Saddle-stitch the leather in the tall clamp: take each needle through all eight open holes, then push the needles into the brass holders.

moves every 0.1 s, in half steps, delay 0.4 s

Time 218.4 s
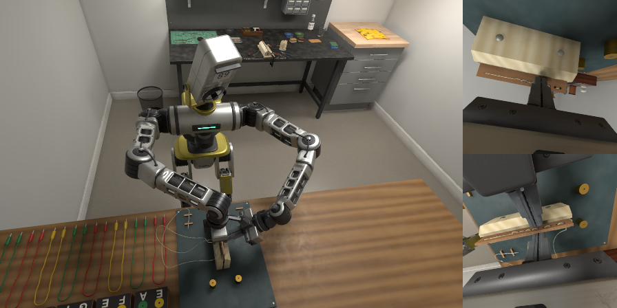C546 R505716351501600500519500402001e441656385 L512716353419557485518500402001e588665422

hold
hold
hold
hold
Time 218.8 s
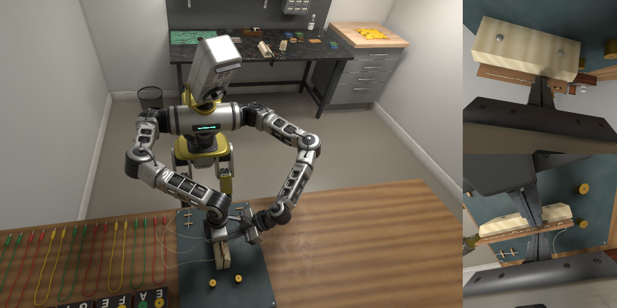C546 R505716351501600500519500402001e441656385 L512716353419557485518500402001e588665422

hold
R500500500501500499500
R500500500502500493500 L503500500
R500500500503500486500 L507500502
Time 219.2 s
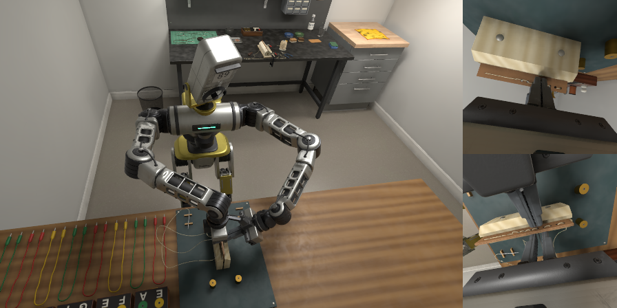C546 R505716351501600500518500402011e441656385 L512716353419557485518500402001e588665422

R500500500504500477500 L510500502
R500500500507500469500 L510500502
R500500500508500459500 L510500502
R503502500509500454500 L513500502
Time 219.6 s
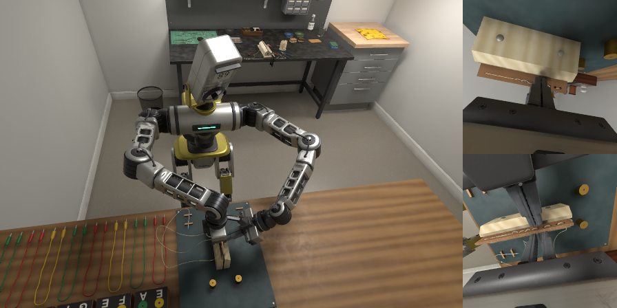C546 R505716351505600501518500402011e439656385 L512716353419557485518500402001e588665423

R501500501510500452500 L513500502
R501500501510500452500 L513500502
R501500499510500452500 L510500502
R501500499508500456500 L510500502
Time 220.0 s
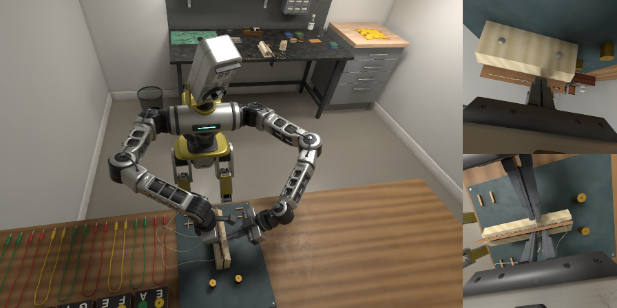C546 R505716351531595505518500402011e427660384 L514716353419557485518500402001e590665424

R501500501507500463500 L511500503
R501500501505500473500 L511500503
R501500499503500483500 L507500502
R500500500502500490500 L506500500
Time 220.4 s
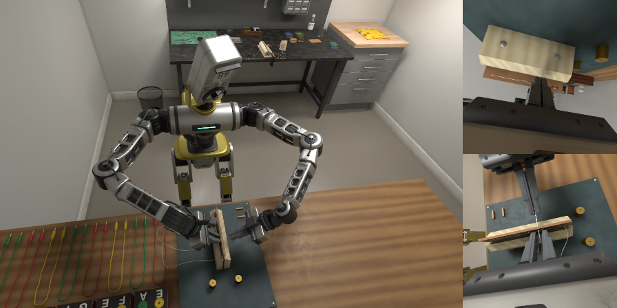C546 R505716351565575512518500402011e410674385 L517716354419557485518500402001e591665425

hold
R500500500 L500500500
hold
hold
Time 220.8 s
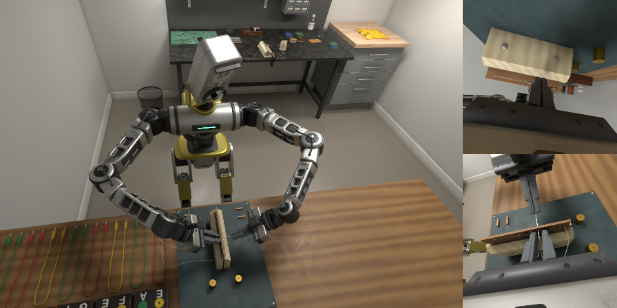C546 R505716351575565514518500402011e407680387 L519716354419557485518500402001e592665426

hold
R500500500500500500489
hold
hold
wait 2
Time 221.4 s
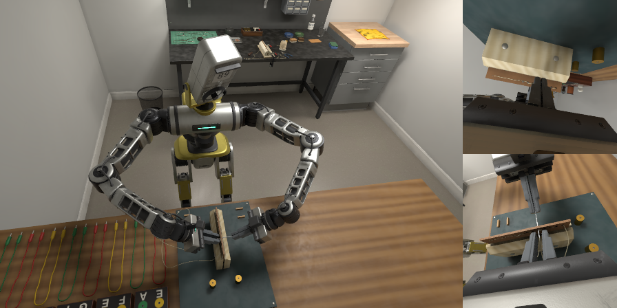C546 R505716351576564514518500402011e406680387 L519716354419557485518500402001e592665426

hold
hold
L500500500500500500510
hold
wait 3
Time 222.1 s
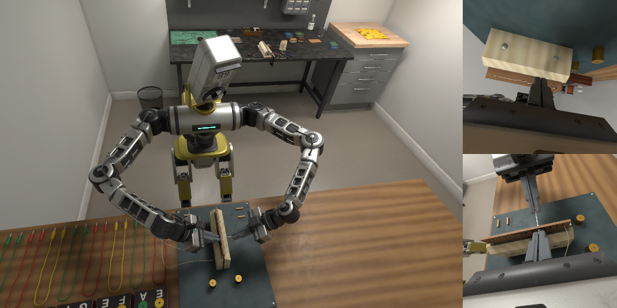C546 R505716351576564514518500402001e406680387 L519716354419557485518500402001e592665426

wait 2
L500500500500500494500
L497502500502500487500
L493500498505500479500
L492500500507500469500
L490500498508502459500e446430477
